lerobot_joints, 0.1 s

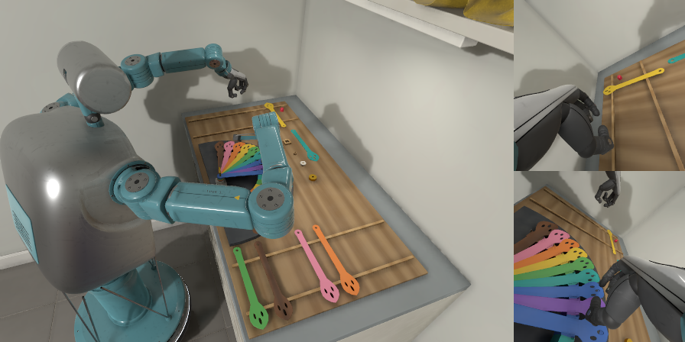R joints 121 67 -94 116 86 -61 20, 556 -253 84, 0 -1 -100, 85 52 0, 13, tips 17 27 106, 17 67 108, 7 43 74. L joints 121 7 -95 49 76 -69 46, 757 73 123, 0 0 -100, -100 -1 0, 13, tips 17 -28 106, 17 -67 108, 6 -43 74. Torso joints 124. Base. Camera -49 -745 719, 56 49 -67, 66 -75 1
{"right_j1.pos": 121.4, "right_j2.pos": 67.5, "right_j3.pos": -93.6, "right_j4.pos": 116.2, "right_j5.pos": 85.7, "right_j6.pos": -60.6, "right_j7.pos": 20.0, "right_grip.pos": 13, "right_thumb_x.pos": 17.1, "right_thumb_y.pos": 27.5, "right_thumb_z.pos": 106.2, "right_index_x.pos": 17.2, "right_index_y.pos": 67.0, "right_index_z.pos": 108.2, "right_middle_x.pos": 6.5, "right_middle_y.pos": 43.1, "right_middle_z.pos": 73.9, "left_j1.pos": 121.3, "left_j2.pos": 7.4, "left_j3.pos": -95.3, "left_j4.pos": 49.3, "left_j5.pos": 76.1, "left_j6.pos": -68.8, "left_j7.pos": 46.4, "left_grip.pos": 13, "left_thumb_x.pos": 17.3, "left_thumb_y.pos": -27.5, "left_thumb_z.pos": 106.3, "left_index_x.pos": 17.2, "left_index_y.pos": -66.7, "left_index_z.pos": 108.2, "left_middle_x.pos": 6.2, "left_middle_y.pos": -43.5, "left_middle_z.pos": 73.9, "t1.pos": 124.3, "forward.pos": 0.0, "left.pos": 0.0, "turn_left.pos": 0.0}

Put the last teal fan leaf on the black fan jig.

{"right_j1.pos": 120.7, "right_j2.pos": 62.1, "right_j3.pos": -93.7, "right_j4.pos": 110.4, "right_j5.pos": 80.1, "right_j6.pos": -62.1, "right_j7.pos": 29.4, "right_grip.pos": 13, "right_thumb_x.pos": 17.5, "right_thumb_y.pos": 26.8, "right_thumb_z.pos": 106.2, "right_index_x.pos": 17.0, "right_index_y.pos": 67.1, "right_index_z.pos": 108.2, "right_middle_x.pos": 6.5, "right_middle_y.pos": 43.2, "right_middle_z.pos": 73.6, "left_j1.pos": 121.3, "left_j2.pos": 7.4, "left_j3.pos": -95.3, "left_j4.pos": 49.3, "left_j5.pos": 76.2, "left_j6.pos": -68.8, "left_j7.pos": 46.4, "left_grip.pos": 13, "left_thumb_x.pos": 17.5, "left_thumb_y.pos": -27.6, "left_thumb_z.pos": 106.9, "left_index_x.pos": 17.0, "left_index_y.pos": -66.7, "left_index_z.pos": 108.1, "left_middle_x.pos": 6.2, "left_middle_y.pos": -43.6, "left_middle_z.pos": 73.3, "t1.pos": 124.3, "forward.pos": -0.1, "left.pos": -0.1, "turn_left.pos": 0.0}
